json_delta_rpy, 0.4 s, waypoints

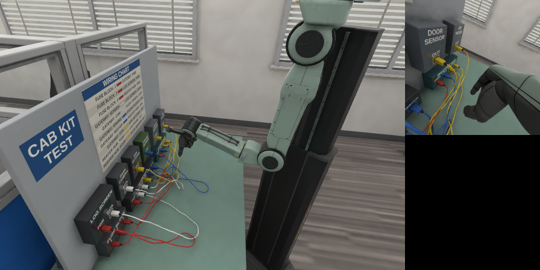R 191 -464 137, 17 -19 -97, -76 -65 0, 20, tips 19 29 149, 20 83 150, 8 53 89, -13 48 79. Base. Camera 741 291 816, -58 -62 -53, -75 66 4

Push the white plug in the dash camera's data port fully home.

{"arm": {"position": {"x": -50.8, "y": 18.0, "z": 40.0}, "grip": 0.30, "thumb": {"thumb_x": 0.5, "thumb_y": -10.5, "thumb_z": 0.0}, "index": {"index_x": -0.8, "index_y": 11.0, "index_z": -0.5}, "middle": {"middle_x": -0.1, "middle_y": -0.1, "middle_z": 0.0}, "ring": {"ring_x": 0.0, "ring_y": 0.0, "ring_z": 0.1}}, "base": {"forward": 0.1, "left": 0.0, "turn_left": 0.0}}
